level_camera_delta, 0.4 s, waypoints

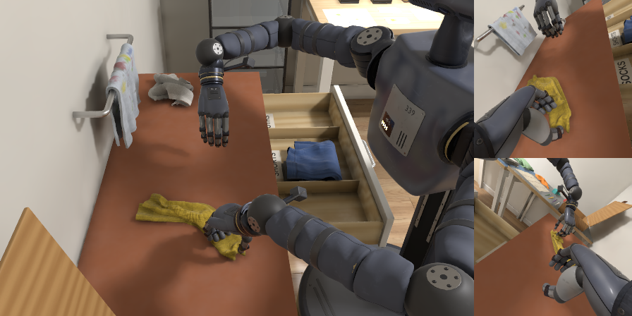R -40 708 953, 2 99 -14, 12 -14 -98, 36, tips 15 21 124, 21 72 125, 4 72 125, -12 73 121, -28 75 109. L -6 770 658, -4 100 6, 63 7 -78, 38, tips 15 -20 124, 21 -73 125, 4 -73 125, -13 -74 122, -28 -76 110. Base. Camera 1550, 0 63 77, 100 0 0

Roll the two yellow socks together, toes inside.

R500500500t500500500i500500500m500501500r500499500l500500500 L500517500500500500501t500500500i500500500m500500500r500500500l500500500 B500500500
